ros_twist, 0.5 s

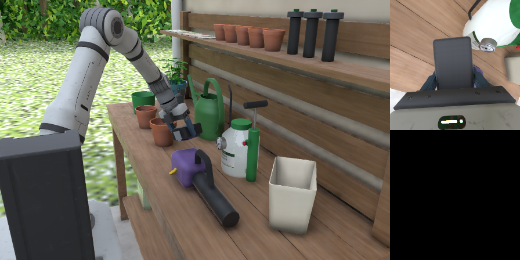R 420 -469 161, -13 -40 -91, -78 -52 34, 75. Camera -747 -55 637, 87 -34 -35, -37 -93 0

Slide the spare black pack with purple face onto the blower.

twist: {linear: {x: -0.072, y: -0.018, z: -0.012}, angular: {x: 0.03, y: -0.55, z: -0.82}}
gripper: {position: 0.065}
